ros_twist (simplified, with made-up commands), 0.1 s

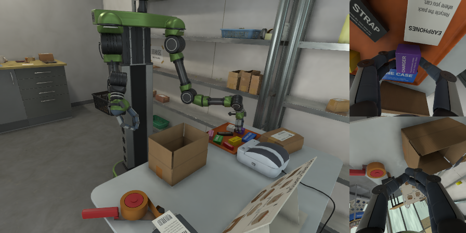R 509 -272 257, 45 38 -81, -20 92 32, 0, tips 0 -5 144, 12 3 147, -12 6 146. L 493 553 42, 16 6 -98, -38 92 0, 40, tips 0 28 145, 12 -29 147, -12 -28 147. Base. Camera 1298 -577 666, -76 52 -39, 55 84 4

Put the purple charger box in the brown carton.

right_twist: {linear: {x: 0.000, y: 0.000, z: 0.000}, angular: {x: 0.00, y: 0.00, z: 0.00}}
right_gripper: {position: 0.000}
right_thumb: {thumb_x: 0.000, thumb_y: 0.000, thumb_z: 0.000}
right_index: {index_x: 0.000, index_y: 0.000, index_z: 0.000}
right_middle: {middle_x: 0.000, middle_y: 0.000, middle_z: 0.000}
left_twist: {linear: {x: 0.017, y: -0.062, z: 0.148}, angular: {x: -0.05, y: -0.25, z: 0.13}}
left_gripper: {position: 0.025}
left_thumb: {thumb_x: 0.000, thumb_y: 0.000, thumb_z: 0.000}
left_index: {index_x: 0.000, index_y: 0.000, index_z: 0.000}
left_middle: {middle_x: 0.000, middle_y: 0.000, middle_z: 0.000}
cmd_vel: {linear: {x: 0.000, y: 0.000}, angular: {z: 0.00}}
